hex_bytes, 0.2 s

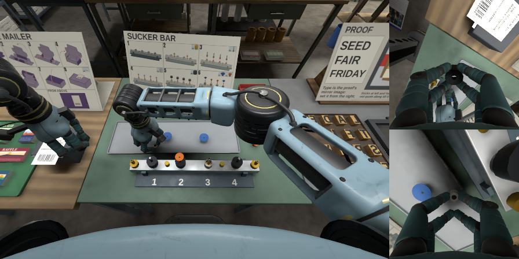R -158 526 277, 1 100 -1, -58 0 -81, 11, tips 19 -13 130, 19 14 130, -19 6 128, -19 -6 128. L -326 398 209, 0 100 0, -50 0 87, 8, tips 18 12 130, 19 -12 130, -19 -12 130, -19 11 130. Base. Head 0 57. Camera 561, 0 84 54, 100 0 0

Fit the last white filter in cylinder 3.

85C7F360A7FF7FF7D6FFF800800800800800800800800800800800800800800800800800800FFF800800800800800800800800800800800800800800800800800
